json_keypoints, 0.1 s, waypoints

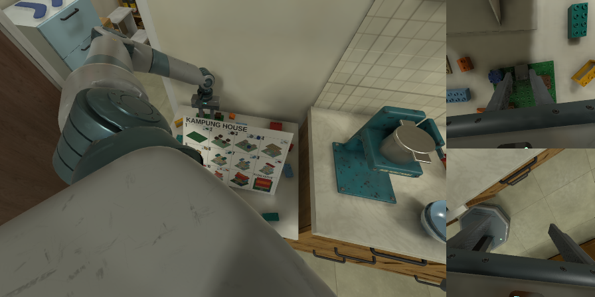R 443 -359 311, 0 0 -100, 0 -100 0, 128. L 417 581 47, -10 -9 -99, -70 71 0, 39. Base. Head 51 59. Camera 97 54 800, 33 40 -85, 78 -63 0
{"right": {"points": [442.8, -358.4, 431.1, 443.0, -284.7, 311.0, 442.6, -432.7, 311.2]}, "left": {"points": [428.8, 591.9, 165.7, 396.7, 601.5, 46.8, 437.7, 559.7, 46.8]}, "base": [0.0, 0.0, 0.000], "head": [0.888, 1.021]}

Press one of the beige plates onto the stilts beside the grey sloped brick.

{"right": {"points": [443.4, -358.9, 430.9, 442.6, -284.8, 311.0, 443.4, -432.8, 310.9]}, "left": {"points": [449.3, 560.1, 188.6, 417.1, 569.1, 69.7, 458.1, 527.3, 69.8]}, "base": [0.4, -0.1, 0.000], "head": [0.886, 1.021]}
